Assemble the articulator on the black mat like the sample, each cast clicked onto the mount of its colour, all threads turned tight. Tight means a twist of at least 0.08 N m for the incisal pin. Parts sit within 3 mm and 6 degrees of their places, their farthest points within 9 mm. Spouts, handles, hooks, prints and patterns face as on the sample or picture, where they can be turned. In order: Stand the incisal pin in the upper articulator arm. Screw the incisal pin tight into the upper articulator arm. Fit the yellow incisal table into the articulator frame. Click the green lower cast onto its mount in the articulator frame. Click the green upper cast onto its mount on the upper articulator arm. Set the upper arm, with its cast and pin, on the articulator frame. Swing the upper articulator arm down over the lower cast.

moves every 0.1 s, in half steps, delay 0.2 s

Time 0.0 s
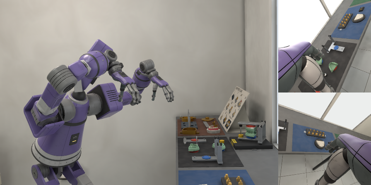C508 R483562599500600500574500433096t515488623i521606624m504606625r487607622e418531558 L527576684500600500426500567096t515512623i521394624m504394625r487393622e485579749

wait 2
R499504504504500501500
R498508513513500502500
R496514521523500502500e494506491
R493518530531500503500e492508487
R490520538538502506500e491512485
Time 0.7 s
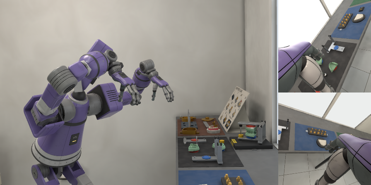C508 R483563602499600508574506433096t515488623i521606624m504606625r487607622e418532557 L527576684500600500426500567096t515512623i521394624m504394625r487393622e485579749

R488520547548504508500e491518481
R483514556556508508500e488520478
R479506565567512513500e485524474
R474496572576514517500e485528472
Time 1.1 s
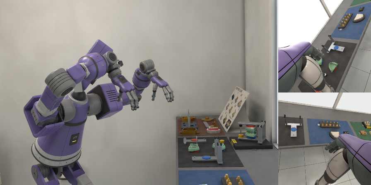C508 R480567612495592539571530437096t515488623i521606624m504606625r487607622e416535553 L527576684500600500426500567096t515512623i521394624m504394625r487393622e485579749

R472482572581518522500e483532471
R472464570588524527500e481532471
R475444565593530534500e476534470
R481424554599534542500e474536470
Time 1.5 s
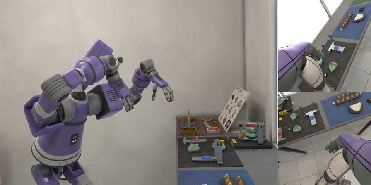C508 R474562629493555583556571458096t515488623i521606624m504606625r487607622e413541548 L527576684500600500426500567096t515512623i521394624m504394625r487393622e485579749

R488406537607538552500e472544468
R502394512610540562500e470546469
R518386485614542569500e466546469
R534386453617544575500e465546472
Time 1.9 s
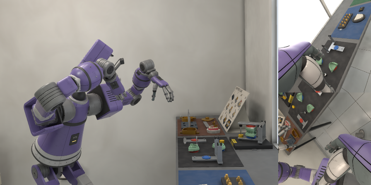C508 R473538637516478596516597520096t515488623i521606624m504606625r487607622e407548542 L527576684500600500426500567096t515512623i521394624m504394625r487393622e485579749

R551396422616544581500e463544474
R566412389621546588500e464544478
R574444365621544590500e458540479
R577482348621542590500
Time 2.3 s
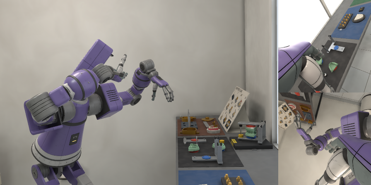C508 R484518621561441553488559580096t515488623i521606624m504606625r487607622e400556537 L527576684500600500426500567096t515512623i521394624m504394625r487393622e485579749

R573522337622542592500
R559560339618540591500
R541594351615538589500e459532489
R521622366611538588500e462536490
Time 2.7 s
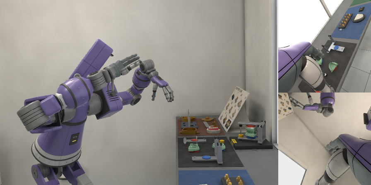C508 R500522587597478489505474596096t515488623i521606624m504606625r487607622e392563534 L527576684500600500426500567096t515512623i521394624m504394625r487393622e485578749

R498644387607538587500e460530493
R476648409598540582500e460524495
R460640432585540577500e469518497
R451622450569540569500
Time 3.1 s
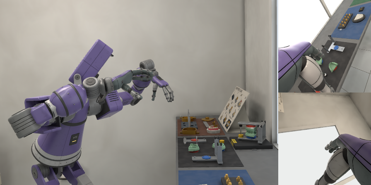C508 R500552563582552475557434549096t515488623i521606624m504606625r487607622e384569532 L527576684500600500426500567096t515512623i521394624m504394625r487393622e485579749

R444602461555538561500
R442584468542536556500
R440564472531532549500e494498501
R443550477522530545500e500500500
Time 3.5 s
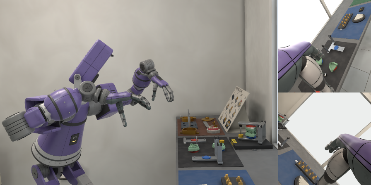C508 R487576554545589488589455504096t515488623i521606624m504606625r487607622e379570532 L527576684500600500426500567096t515512623i521394624m504394625r487393622e485579749

R446540481517528540500
R451532484512524534500
R455524488509518529500
R460520491508516525500
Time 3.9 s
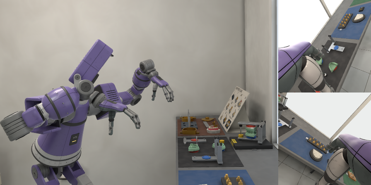C508 R475585551517598495597482481096t515488623i521606624m504606625r487607622e378569532 L527576684500600500426500567096t515512623i521394624m504394625r487393622e485579749

R468514493507514519500
R477508496505510515500
R485506497502506510500e502502500
R492502499e502506500
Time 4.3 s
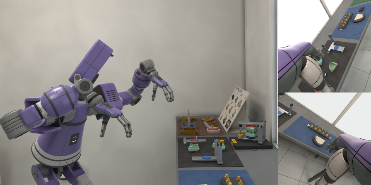C508 R467588549501600500596499471096t515488623i521606624m504606625r487607622e377568532 L527576684500600500426500567096t515512623i521394624m504394625r487393622e485579749

R498502498500500502500
R500500500
hold
hold
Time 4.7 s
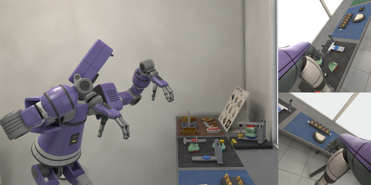C508 R467589549500600500596500471096t515488623i521606624m504606625r487607622e378569532 L527576684500600500426500567096t515512623i521394624m504394625r487393622e485578749

B500501501
B501503503
B503507507
B505511511
B506515515
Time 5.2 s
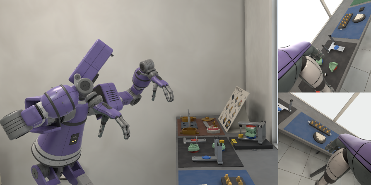C508 R468589550500600500596500471096t515488623i521606624m504606625r487607622e380569533 L527576685500600500425500566096t515512623i521394624m504394625r487393622e485578750

B507519518
B508522522
B509526525
B511528528
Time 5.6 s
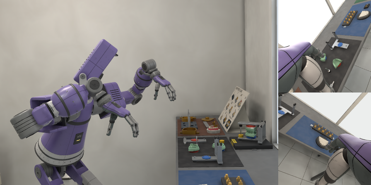C508 R479589556500600500597500476096t515488623i521606624m504606625r487607622e393569536 L532576694500600500423500563096t515512623i521394624m504394625r487393622e488578758

B512532532
B513534534
B513536536
B513538537
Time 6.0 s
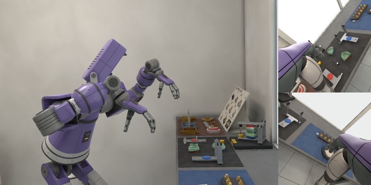C508 R499589569500600500599500484096t515488623i521606624m504606625r487607622e416569542 L540576711500600500418500557096t515512623i521394624m504394625r487393622e491579772

B514539539
B515541541
B515541541
B515542541
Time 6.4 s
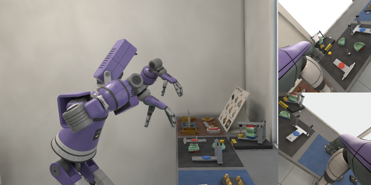C508 R522589589500600500600500494096t515488623i521606624m504606625r487607622e444569553 L548576734500600500412500547096t515512623i521394624m504394625r487393622e492579790

B515542541
B515542541
B515541540
B514540539
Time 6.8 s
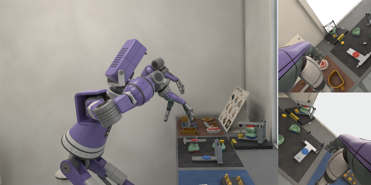C508 R545589613500600500600500506096t515488623i521606624m504606625r487607622e472569568 L555576760500600500407500537096t515512623i521394624m504394625r487393622e492579809

B513538537
B513536536
B513534534
B512531531
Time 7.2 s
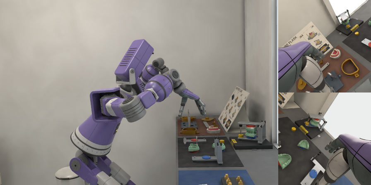C508 R564589638500600500599500517096t515488623i521606624m504606625r487607622e495569585 L557576785500600500404500526096t515512623i521394624m504394625r487393622e490579826

B511529529
B509525525
B508522522
B507518518
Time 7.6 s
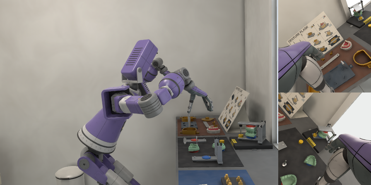C508 R579589661500600500596500526096t515488623i521606624m504606625r487607622e513569599 L558576807500600500401500517096t515512623i521394624m504394625r487393622e488579839

B506515515
B504511511
B503507507
hold
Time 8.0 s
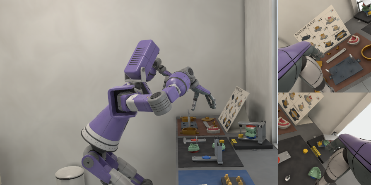C508 R584589672500600500595500530096t515488623i521606624m504606625r487607622e521569607 L557576816500600500401500513096t515512623i521394624m504394625r487393622e485579846

hold
hold
hold
hold
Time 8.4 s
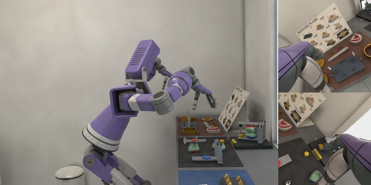C508 R585589673500600500595500531096t515488623i521606624m504606625r487607622e522569608 L557576818500600500401500512096t515512623i521394624m504394625r487393622e485579847

hold
hold
R496514503t500502501i500498501m500498500r500498500
R491532506t500507501i500493501m500492500r500492500
R484558511t500511501i500489501m500488500r500488500
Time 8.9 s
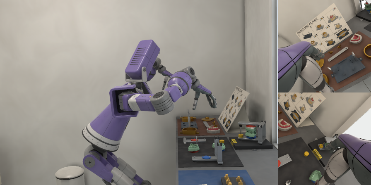C508 R585589673500600500595500531096t515488623i521606624m504606625r487607622e522569608 L557576818500600500401500512096t515512623i521394624m504394625r487393622e485578847

R476580516t500512501i500487500m500488500r500488500
R471604521t500512500i500489500m500488500r500488500
R469614522t500512500i500488500m500488500r500488500
R471610521t500512500i500488500m500488500r500488500e484542493
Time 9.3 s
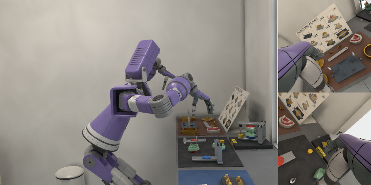C508 R581605677500600500595500531074t515502625i521590625m504592625r488592622e520576606 L557576818500600500401500512096t515512623i521394624m504394625r487393622e485578847

R476588516t500512500i500488500m500488500r500488500e489532498
R484564511t500511500i500488500m500488500r500488500e494526501
R491542506t500510500i500495500m500490500r500495500e496520501
R498516502t500503500i500495500m500495500r500495500e498506498
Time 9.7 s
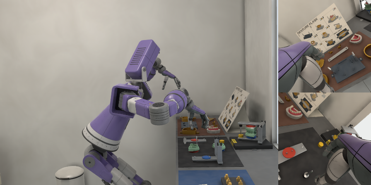C508 R576624680500600500595500531045t515516625i521576625m504577625r488577622e517584606 L557576818500600500401500512096t515512623i521394624m504394625r487393622e485578847

R498506500t500503500i500497500m500497500r500497500
hold
R500500500t501512498i500493499m500496499
Rt500502500i500499500m500499500
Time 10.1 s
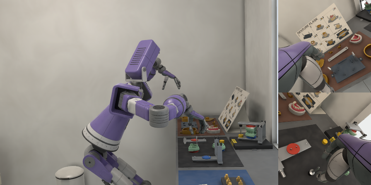C508 R575626680500600500595500531035t515521625i521571625m504571625r488572622e517584606 L557576818500600500401500512096t515512623i521394624m504394625r487393622e485578847

R500508500i500501500
R500518500500502500500m500502500
R500532500m500501500
R500544500
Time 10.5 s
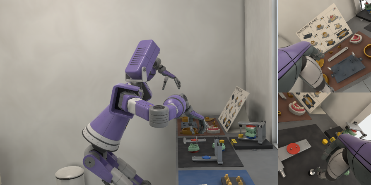C508 R575628680500600500595500531031t515524624i521570625m504570625r488571622e517585606 L557576818500600500401500512096t515512623i521394624m504394625r487393622e485578847

R498556500
R498560500
R500552500
R500542500
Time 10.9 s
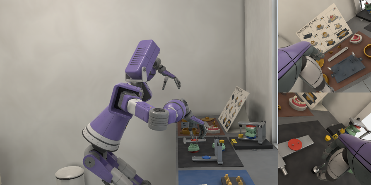C508 R575638681500600500595500530032t515524625i521570625m504570625r488571622e516590606 L557576818500600500401500512096t515512623i521394624m504394625r487393622e485578847

R500526500
R500516500
hold
hold
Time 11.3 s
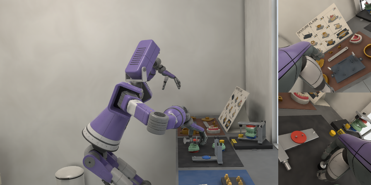C508 R575644681500600500595500530032t515524625i521570625m504570625r488571622e515593607 L557576818500600500401500512096t515512623i521394624m504394625r487393622e485578847

hold
Rt500506500i500495500m500495500r500495500
hold
Ri500495500m500495500r500495500
Rt500505500i500495500m500495500r500495500
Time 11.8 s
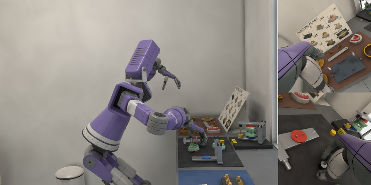C508 R575645680500600500595500530024t515527625i521567625m504567625r488568622e515593607 L557576818500600500401500512096t515512623i521394624m504394625r487393622e485578847

Rt500504500i500495500m500495500r500495500
Rt500504500i500495500m500495500r500495500
Rt500505500i500495500m500495500r500495500
Rt499500500i500499500m500495500r500495500
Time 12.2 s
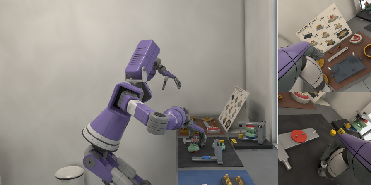C508 R575644680500600500595500530015t515532625i521562626m504562625r488563622e515593607 L557576818500600500401500512096t515512623i521394624m504394625r487393622e485578847

Rm500495500r500495500
Rt500500499m500495500r500494500
Rt500503499i500498499m500500499
Rt501510498i500495499m500499499
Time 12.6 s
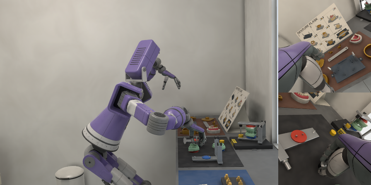C508 R575644680500600500595500530012t515531625i521561626m504556626r488557622e515593607 L557576818500600500401500512096t515512623i521394624m504394625r487393622e485578847

Rt501515496i500492498m500499499
Rm500497499
Ri499492497m500496498r500499500
Rm500495498
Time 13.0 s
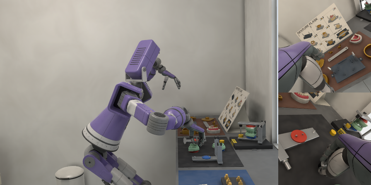C508 R575644680500600500595500530009t515534624i522560626m504557625r488553622e515593607 L557576818500600500401500512096t515512623i521394624m504394625r487393622e485578847

R500498500i499491497
R500492500
R500482502500494500500
R503472504500484500500
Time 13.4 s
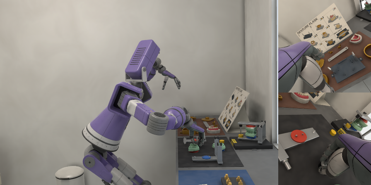C508 R575644680500600500595500530008t515534624i521560626m503556625r488552622e515593606 L557576818500600500401500512096t515512623i521394624m504394625r487393622e485578847

R505468507500472500500e501472492
R508466511500458500500
R508470513500444500500
R511478514502436500500t501513496m501496498
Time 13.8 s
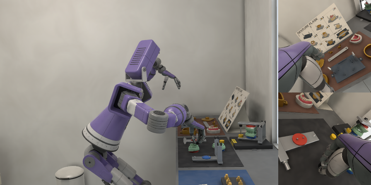C508 R576639682500600500590500543008t515534624i521560626m503556625r488552622e516588606 L557576818500600500401500512096t515512623i521394624m504394625r487393622e485579847

R511488516502432500500t501515496i499490497m501495498
R513494518500430500500t501516494i499489496
R511498518500430500500t501517494
R511500516500430500500
